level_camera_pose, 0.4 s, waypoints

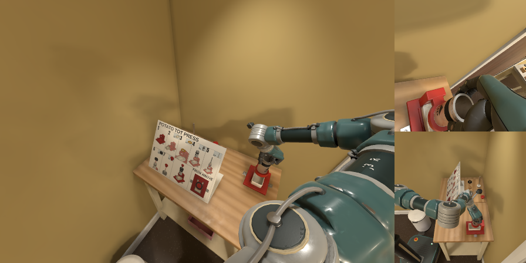R 341 550 428, 0 100 -1, 99 0 15, 41, tips 16 18 124, 25 74 125, 5 74 125, -10 41 57, -22 41 52. Base. Camera 715, 0 64 77, 100 0 0
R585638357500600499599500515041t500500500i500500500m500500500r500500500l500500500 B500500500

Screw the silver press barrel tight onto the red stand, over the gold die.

R585638357501600499594499466027t503534490i497481495m500484495r500502499l500501499
